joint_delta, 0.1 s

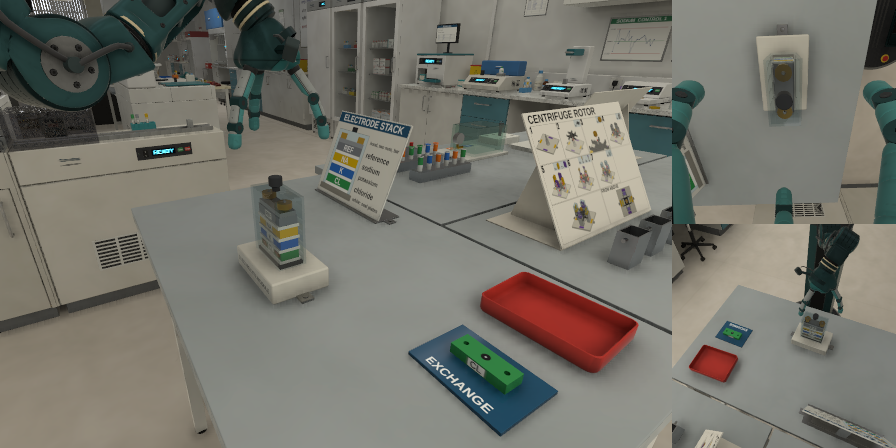R joints -28 38 88 -33 -100 -137, 556 188 268, 0 0 -100, -88 48 0, 148, tips 0 -84 153, 73 42 153, -73 42 153. Torso joints 835. Base. Camera 343 -420 385, 44 80 -41, 88 -48 0

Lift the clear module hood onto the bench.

R501498500501502501500t500502500i499499500m501499500
